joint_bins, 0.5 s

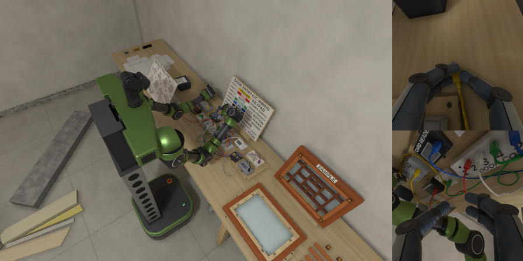R joints -13 31 91 57 -83 166, 594 79 178, -26 57 -78, -62 -72 -32, 23, tips 0 -20 146, 12 19 147, -12 19 146. L joints 6 37 58 -28 -60 152, 720 438 19, -13 70 -70, 95 -11 -28, 3, tips 0 11 145, 12 -5 146, -12 -13 147. Torso joints 558. Base. Camera -105 -755 1360, 33 52 -79, 85 -53 0

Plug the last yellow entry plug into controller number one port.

135 123 136 132 122 127 46 128 128 128 128 128 128 128 128 128 128 128 130 128 126 127 0 128 116 121 128 138 122 128 140 121 128 128 128 128
